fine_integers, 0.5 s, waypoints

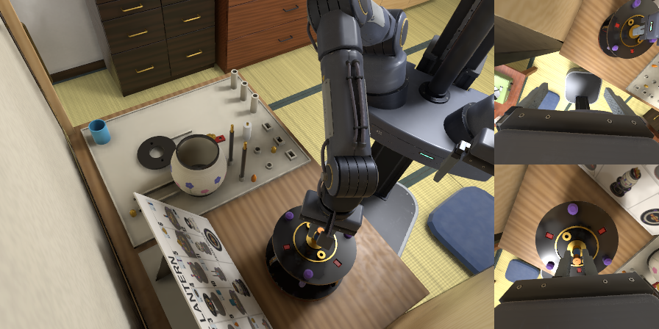R 574 -78 166, 0 0 -100, 28 -96 0, 21. L 430 118 339, 0 0 -100, 0 -100 0, 110. Base. Camera 954 -69 861, -51 -28 -81, -55 83 7
57417,-7799,16557,-31088,-4376,13,2144,43018,11766,33879,31409,-15,-19,11000,0,0,0

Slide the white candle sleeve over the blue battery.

57417,-7825,18184,-31065,-4386,31,2154,43028,11765,33890,31410,-15,-3,11000,0,2,-1
